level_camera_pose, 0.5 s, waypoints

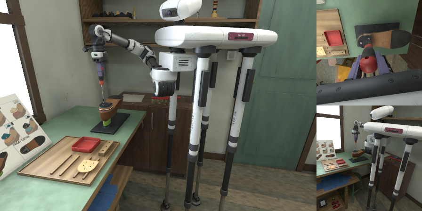R -321 183 1009, 2 100 0, 2 0 100, 31. Base. Camera 521, 1 35 94, 100 -2 0
R420546502502600500502500600031 B500500500

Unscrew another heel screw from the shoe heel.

R419546501501600499595499531022
